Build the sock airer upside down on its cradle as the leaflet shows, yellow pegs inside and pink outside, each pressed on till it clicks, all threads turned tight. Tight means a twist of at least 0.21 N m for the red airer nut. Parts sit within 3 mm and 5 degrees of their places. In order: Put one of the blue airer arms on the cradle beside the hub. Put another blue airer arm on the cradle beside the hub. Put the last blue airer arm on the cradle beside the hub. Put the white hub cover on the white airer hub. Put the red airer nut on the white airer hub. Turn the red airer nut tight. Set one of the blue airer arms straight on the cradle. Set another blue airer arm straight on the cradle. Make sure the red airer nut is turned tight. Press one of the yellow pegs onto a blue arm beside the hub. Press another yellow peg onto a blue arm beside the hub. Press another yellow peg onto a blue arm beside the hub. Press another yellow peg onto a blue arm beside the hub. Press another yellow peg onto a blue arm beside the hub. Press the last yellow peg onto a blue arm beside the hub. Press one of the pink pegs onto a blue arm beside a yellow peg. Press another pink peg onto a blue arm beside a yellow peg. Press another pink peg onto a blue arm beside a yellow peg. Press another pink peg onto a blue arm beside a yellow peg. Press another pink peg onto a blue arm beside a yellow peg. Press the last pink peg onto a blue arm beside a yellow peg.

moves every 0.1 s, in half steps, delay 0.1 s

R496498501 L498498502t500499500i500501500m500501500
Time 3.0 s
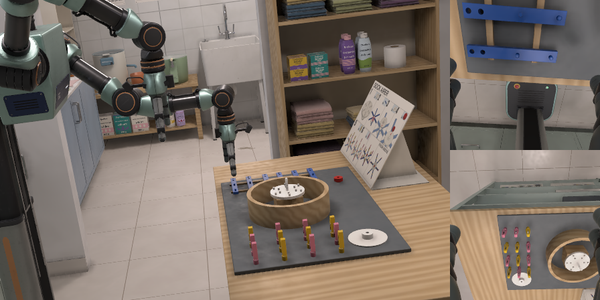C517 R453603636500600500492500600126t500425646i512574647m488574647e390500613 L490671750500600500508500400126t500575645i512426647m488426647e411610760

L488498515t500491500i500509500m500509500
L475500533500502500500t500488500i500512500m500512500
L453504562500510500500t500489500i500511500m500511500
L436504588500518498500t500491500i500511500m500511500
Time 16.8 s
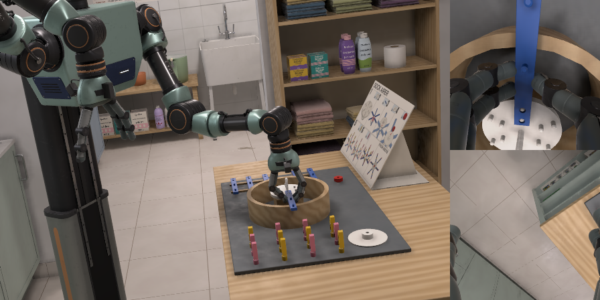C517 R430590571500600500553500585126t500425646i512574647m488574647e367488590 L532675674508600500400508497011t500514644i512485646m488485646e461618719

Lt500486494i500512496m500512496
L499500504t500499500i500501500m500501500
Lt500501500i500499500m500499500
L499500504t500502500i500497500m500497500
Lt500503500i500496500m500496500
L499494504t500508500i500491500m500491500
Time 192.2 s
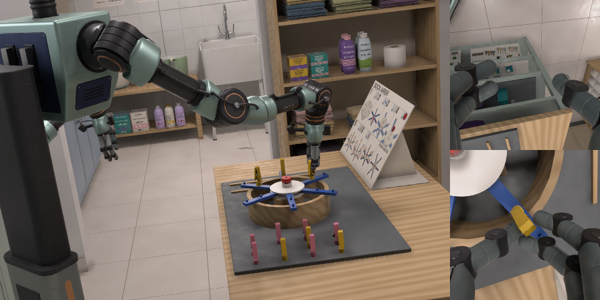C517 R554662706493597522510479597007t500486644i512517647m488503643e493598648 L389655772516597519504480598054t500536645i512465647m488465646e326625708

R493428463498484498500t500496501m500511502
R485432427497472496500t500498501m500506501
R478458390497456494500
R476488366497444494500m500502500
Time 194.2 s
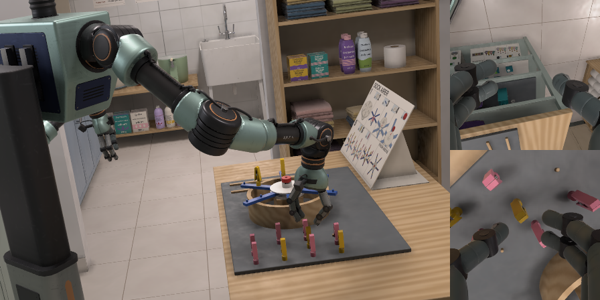C517 R540673632486599506416485553032t500475645i512525647m488524646e488592582 L389655772516597519504480598054t500536645i512465647m488465646e326625708

hold
R498496502
hold
hold
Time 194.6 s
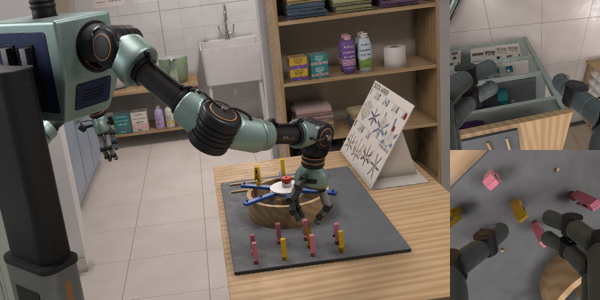C517 R540673633486599506416485553032t500475645i512525647m488524646e488592582 L389655772516597519504480598054t500536645i512465647m488465646e326625708

R498498500
hold
R498508500t500505500i500494500m500496500
R498522502500502500500
R498534502t500505500i500494500m500496500
R498536502t500505500i500494500m500496500
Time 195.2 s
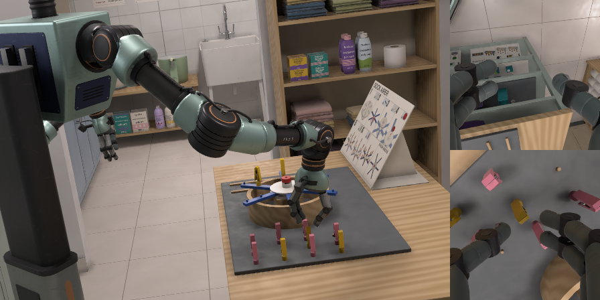C517 R540675633486599506417485553026t500478646i512521647m488521646e487594584 L389655772516597519504480598054t500536645i512465647m488465646e326625708

R498528500t500505500i500494500m500496500
R498516500t500505500i500494500m500496500
Rt500505500i500494499m500496500
Rt500505500i500494499m500496500
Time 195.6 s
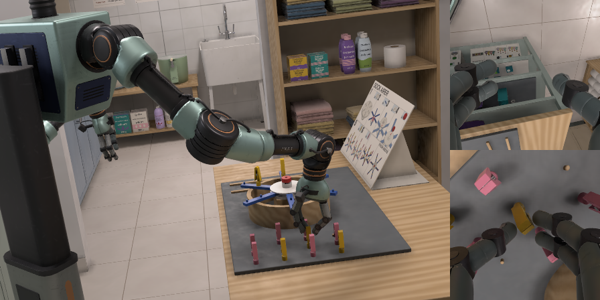C517 R541682633486599507417484553015t500484645i512515647m488517646e486598587 L389655772516597519504480598054t500536645i512465647m488465646e326625708

Rt500505500i500494500m500496500
Rt500501500i500499500m500496500
Rt500499499m500496500
R498492500i500500499m500496500
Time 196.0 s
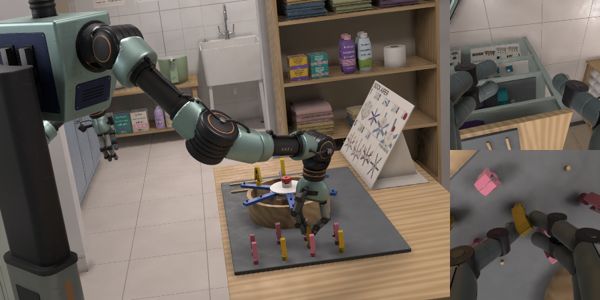C517 R541682633486599507417485553007t500487646i512512648m488513646e486598587 L389655772516597519504480598054t500536645i512465647m488465646e326625708

R498478500502500498500m500496500
R496450501503508496500m500495500
R491422507503520496500m500495500
R480406530500536500500i500499500m500500499
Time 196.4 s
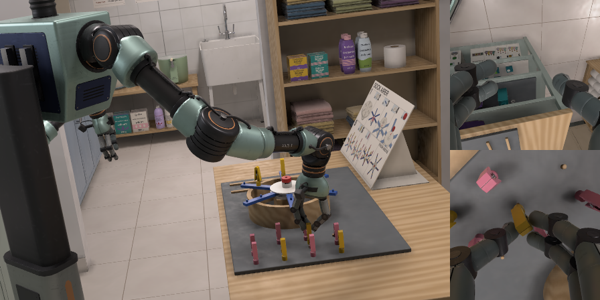C517 R541677633487599508418485555007t500486645i512512647m488508646e487595584 L389655772516597519504480598054t500536645i512465647m488465646e326625708

R464402558497552510500t500512495i500489496m500492496
R451418580498562512500t500524488i500480491m500484491
R443438597505568507500t500530482i500474487m500478488
R433458608510570503500t500526484i500474486m500484491
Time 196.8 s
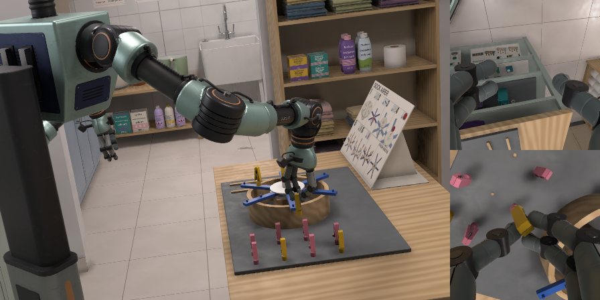C517 R535659643487599511440484578000t500490644i512511647m488501643e492583579 L389655771516597519504480598054t500536645i512465647m488465646e326625708

R431472610510568503500i500472485m500487492
R433484608505564507500
R438492605499560510500t500524485i500471484
R448498590497544510500
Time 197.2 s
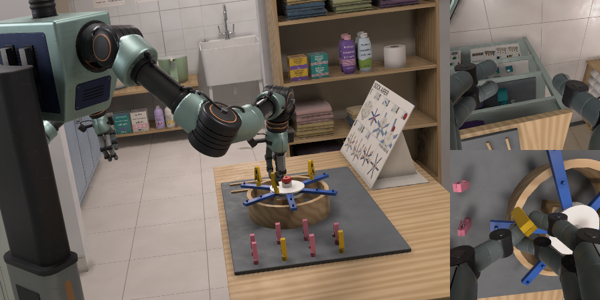C517 R523653663492598520478479595000t500492643i512511647m488496641e487596585 L389655772516597519504480598054t500536645i512465647m488465646e326625708

R458504571499526506500
R472512543502512502500
R488514517
R496512499
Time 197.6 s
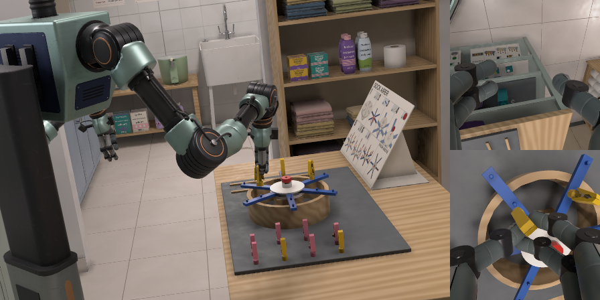C517 R514654681492597521506479598000t500492643i512511647m488496641e477612602 L389655772516597519504480598054t500536645i512465647m488465646e326625708

hold
hold
hold
hold
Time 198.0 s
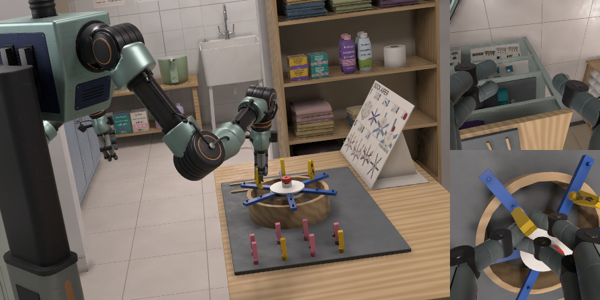C517 R513656682492597522506479597000t500492643i512511647m488496641e476613603 L389655771516597519504480598054t500536645i512465647m488465646e326625708

R498508498502504502500
R499518496501508506500
R497522494
R497518496502502502500
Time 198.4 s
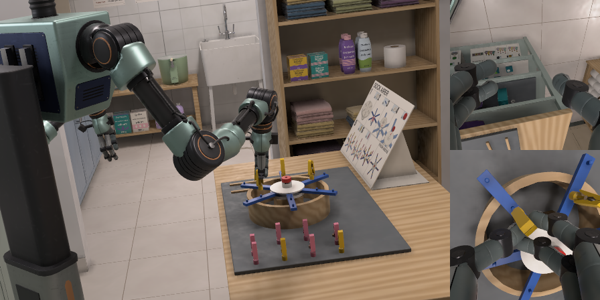C517 R513658682491597523509478597000t500492643i512511647m488496641e476613602 L389655772516597519504480598054t500536645i512465647m488465646e326625708

R498516498t500524486i500470483
R498516500
R498514498
R499516496498502502500
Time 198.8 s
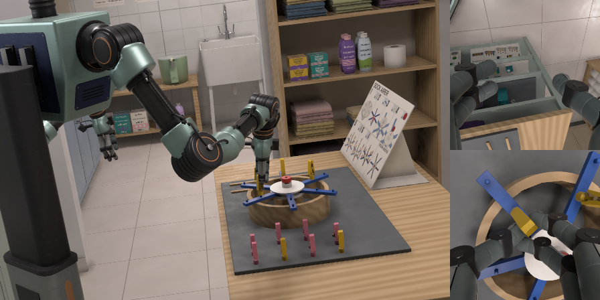C517 R513661681490597523510478597000t500492643i512511647m488496641e475614602 L389655772516597519504480598054t500536645i512465647m488465646e326625708

R499522494
R501524496t500522487
hold
R499514496t500525485i500473486
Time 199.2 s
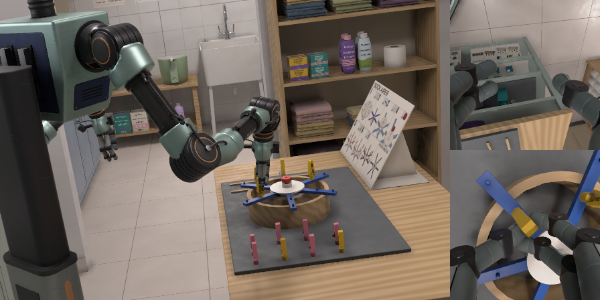C517 R513663681489597523511478597000t500493642i512512647m488496641e474614603 L388655772516597519504480598054t500536645i512465647m488465646e326625708

hold
hold
R498506500t500513493i500485494m500494496
R498500500500500498500t500499500i500499500m500499500
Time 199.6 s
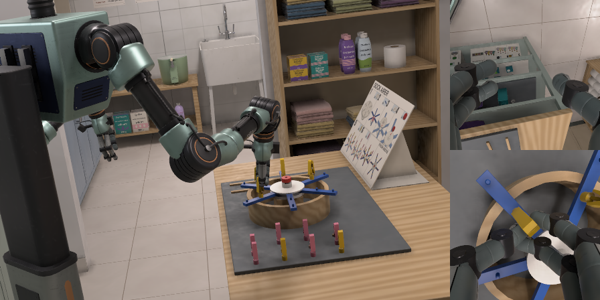C517 R513663681489597523511478597000t500494642i512513647m488496641e474614603 L388655772516597519504480598054t500536645i512465647m488465646e326625708

R498498500t500498500i500501500m500501500
R498498500t500497500i500502500m500502500
Rt500497500i500503500m500504500
R496492499t500491501i500507499m500514502
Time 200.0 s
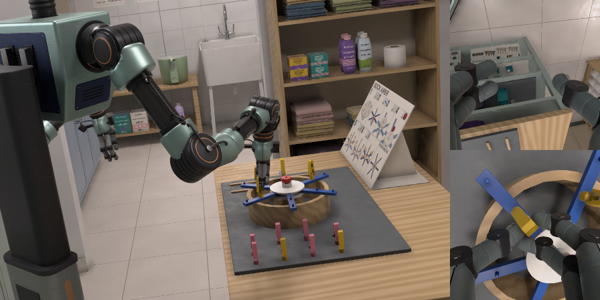C517 R513663681490597523511478597000t500490643i512515647m488498642e474614602 L389655772516597519504480598054t500536645i512465647m488465646e326625708

R496474497500498500500t500487502i500512499m500521504
R499452494498496500500i500508499m500520504
R503432476496488497500t500492502m500514503
R506428452493476495500m500508501
